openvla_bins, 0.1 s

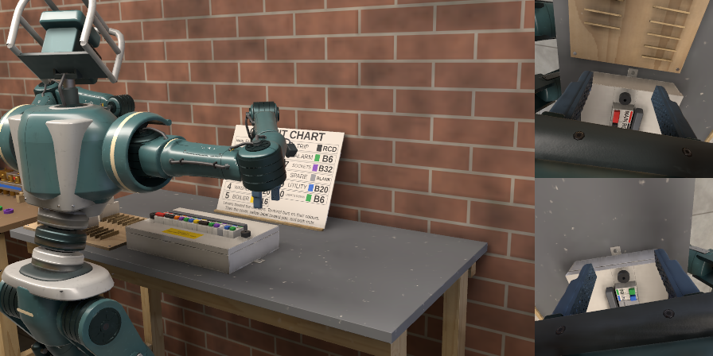R -1 52 1517, 3 97 23, -53 21 -82, 70. L -407 -1 1802, 3 97 23, 64 -20 75, 70. Base. Camera 569, -3 -97 -23

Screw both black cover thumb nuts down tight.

done
